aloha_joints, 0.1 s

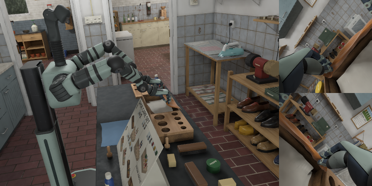R joints 113 4 40 85 37 32 -6, 663 -65 106, 38 -1 -93, 92 -3 38, 0, tips 13 32 106, 19 43 106, 5 43 106, -11 38 102. L joints 115 13 37 89 25 32 -19, 669 112 109, 38 -1 -92, -92 3 -38, 0, tips 13 -33 106, 19 -44 106, 5 -43 106, -11 -39 103. Torso joints 703. Base. Camera 293 -1327 728, 14 91 -39, 98 -18 -8
[1.999, 0.232, 0.639, 1.551, 0.439, 0.566, -0.329, 0.00, 0.013, -0.033, 0.106, 0.019, -0.044, 0.106, 0.005, -0.043, 0.106, -0.011, -0.039, 0.103, 1.975, 0.065, 0.694, 1.484, 0.638, 0.567, -0.108, 0.00, 0.013, 0.032, 0.106, 0.019, 0.043, 0.106, 0.005, 0.043, 0.106, -0.011, 0.038, 0.102, 0.703, 0.000, 0.000, 0.000]

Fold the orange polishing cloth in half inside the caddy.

[1.998, 0.236, 0.636, 1.573, 0.441, 0.586, -0.322, 0.00, 0.018, -0.070, 0.085, 0.015, -0.022, 0.095, 0.005, -0.032, 0.099, -0.011, -0.039, 0.102, 1.973, 0.063, 0.696, 1.500, 0.652, 0.573, -0.097, 0.00, 0.017, 0.069, 0.085, 0.015, 0.022, 0.095, 0.004, 0.032, 0.099, -0.011, 0.038, 0.102, 0.703, 0.000, 0.000, 0.000]
